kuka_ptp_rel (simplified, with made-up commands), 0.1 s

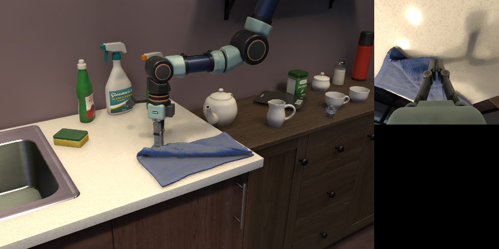R joints 8 16 74 3 -87 37, 441 -54 930, 5 4 -100, -71 -70 -6, 3. Torso joints 491. Base. Camera 937 933 1496, -47 -78 -42, -86 52 0

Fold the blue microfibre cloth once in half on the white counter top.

PTP_REL {A1 -1.79, A2 0.08, A3 2.48, A4 -1.76, A5 -2.53, A6 0.53}
GRIP(0.0)
